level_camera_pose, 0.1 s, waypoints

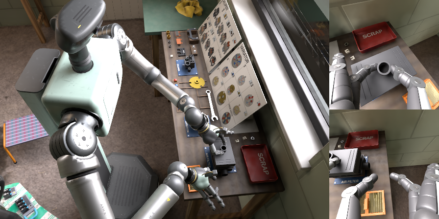R 214 1103 392, 70 71 6, 8 1 -100, 27, tips 0 -24 145, 23 99 132, 0 21 146, -23 99 132. L 274 1115 562, 63 72 -29, -42 0 -91, 22, tips 0 20 144, 23 -92 138, 0 -19 146, -23 -92 138. Base. Camera 1231, 0 82 58, 100 0 0
R554776348570571506508501400027t500500500i500500500m500500500r500500500 L569779391563572471458500409022t500500500i500500500m500500500r500500500 B500500500

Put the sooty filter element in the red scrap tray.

R554776348571571507508502400028i500505496r500505496 L568770392564571470458500409007t500463478i500502502m500551462r500502502
